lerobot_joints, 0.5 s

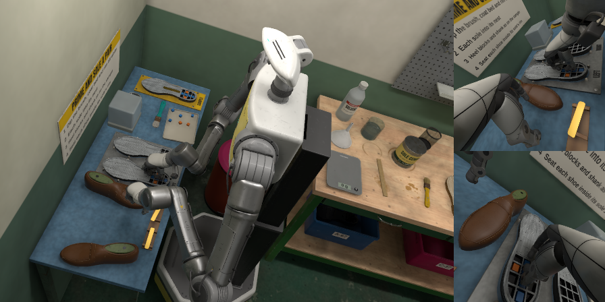R joints 13 20 -76 108 -21 -89 87, 390 -16 21, 0 0 -100, 99 -11 0, 4, tips 17 36 123, 18 66 124, 7 47 76, -11 44 67. L joints -3 44 -44 134 17 -63 19, 393 174 103, -1 0 -100, -77 64 1, 45, tips 12 -9 132, 16 -93 134, 7 -47 80, -11 -43 71. Torso joints 891. Base. Camera 231 931 1439, -6 -64 -76, -95 -18 24
{"right_j1.pos": 12.5, "right_j2.pos": 19.6, "right_j3.pos": -76.3, "right_j4.pos": 108.2, "right_j5.pos": -20.8, "right_j6.pos": -89.4, "right_j7.pos": 86.7, "right_grip.pos": 4, "right_thumb_x.pos": 17.2, "right_thumb_y.pos": 36.2, "right_thumb_z.pos": 123.0, "right_index_x.pos": 18.3, "right_index_y.pos": 66.2, "right_index_z.pos": 124.4, "right_middle_x.pos": 6.8, "right_middle_y.pos": 47.0, "right_middle_z.pos": 76.1, "right_ring_x.pos": -10.6, "right_ring_y.pos": 43.8, "right_ring_z.pos": 67.4, "left_j1.pos": -2.6, "left_j2.pos": 43.7, "left_j3.pos": -43.7, "left_j4.pos": 134.5, "left_j5.pos": 16.6, "left_j6.pos": -63.3, "left_j7.pos": 19.5, "left_grip.pos": 43, "left_thumb_x.pos": 11.9, "left_thumb_y.pos": -9.0, "left_thumb_z.pos": 132.3, "left_index_x.pos": 15.8, "left_index_y.pos": -93.0, "left_index_z.pos": 134.5, "left_middle_x.pos": 6.7, "left_middle_y.pos": -47.1, "left_middle_z.pos": 80.0, "left_ring_x.pos": -10.7, "left_ring_y.pos": -43.3, "left_ring_z.pos": 71.1, "t1.pos": 890.5, "forward.pos": 0.0, "left.pos": 0.0, "turn_left.pos": 0.0}

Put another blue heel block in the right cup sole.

{"right_j1.pos": 11.6, "right_j2.pos": 23.8, "right_j3.pos": -74.2, "right_j4.pos": 114.4, "right_j5.pos": -20.0, "right_j6.pos": -91.1, "right_j7.pos": 84.9, "right_grip.pos": 4, "right_thumb_x.pos": 17.5, "right_thumb_y.pos": 35.7, "right_thumb_z.pos": 122.0, "right_index_x.pos": 18.4, "right_index_y.pos": 65.9, "right_index_z.pos": 123.4, "right_middle_x.pos": 6.8, "right_middle_y.pos": 46.8, "right_middle_z.pos": 79.6, "right_ring_x.pos": -10.6, "right_ring_y.pos": 43.7, "right_ring_z.pos": 70.8, "left_j1.pos": -2.6, "left_j2.pos": 43.6, "left_j3.pos": -43.8, "left_j4.pos": 134.5, "left_j5.pos": 16.5, "left_j6.pos": -63.4, "left_j7.pos": 19.5, "left_grip.pos": 43, "left_thumb_x.pos": 11.9, "left_thumb_y.pos": -8.5, "left_thumb_z.pos": 132.7, "left_index_x.pos": 15.8, "left_index_y.pos": -93.1, "left_index_z.pos": 134.4, "left_middle_x.pos": 6.7, "left_middle_y.pos": -47.1, "left_middle_z.pos": 80.1, "left_ring_x.pos": -10.7, "left_ring_y.pos": -43.3, "left_ring_z.pos": 71.2, "t1.pos": 890.7, "forward.pos": 0.0, "left.pos": 0.0, "turn_left.pos": 0.0}
